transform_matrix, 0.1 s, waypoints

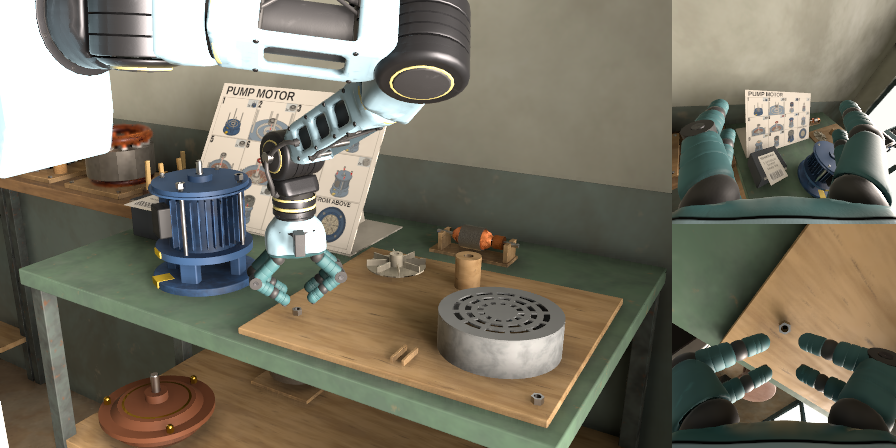R 326 -227 34, 0 0 -100, 67 -74 0, 24, tips 19 -20 109, 19 20 109, -19 20 109, -19 -20 109. L 411 366 404, 80 -60 -7, -55 -77 31, 112, tips 19 66 131, 19 -66 131, -19 -66 131, -19 66 131. Base. Camera -441 -784 472, 80 51 -32, 54 -84 -1
right matrix: 0.738 0.675 -0.001 0.326 0.675 -0.738 -0.002 -0.227 -0.002 0.001 -1.000 0.034; gripper: 0.024; thumb: 0.019 -0.020 0.109; index: 0.019 0.020 0.109; middle: -0.019 0.020 0.109; ring: -0.019 -0.020 0.109
left matrix: 0.243 -0.553 0.797 0.411 0.211 -0.771 -0.600 0.366 0.947 0.314 -0.071 0.404; gripper: 0.112; thumb: 0.019 0.066 0.131; index: 0.019 -0.066 0.131; middle: -0.019 -0.066 0.131; ring: -0.019 0.066 0.131
base: 0.000 0.000 0.000

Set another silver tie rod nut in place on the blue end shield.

right matrix: 0.720 0.694 -0.002 0.326 0.694 -0.720 -0.002 -0.226 -0.003 0.000 -1.000 0.003; middle: -0.019 0.019 0.108; ring: -0.019 -0.019 0.108
left matrix: 0.243 -0.554 0.797 0.412 0.211 -0.771 -0.600 0.366 0.947 0.314 -0.070 0.404
